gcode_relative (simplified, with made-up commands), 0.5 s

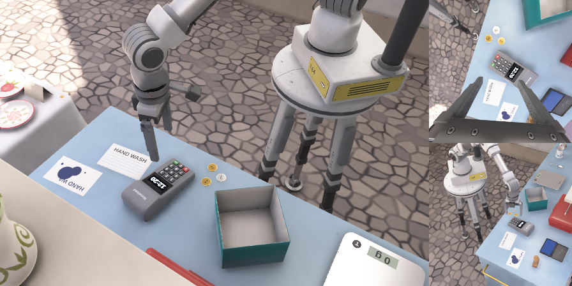R 537 252 988, 0 0 -100, 45 89 -1, 80. Camera 540 786 1593, -15 -63 -76, -97 23 0

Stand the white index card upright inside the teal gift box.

G91 G1 X44.2 Y-31.6 Z-81.3 A0.2 B0.0 C-9.2 S80.0
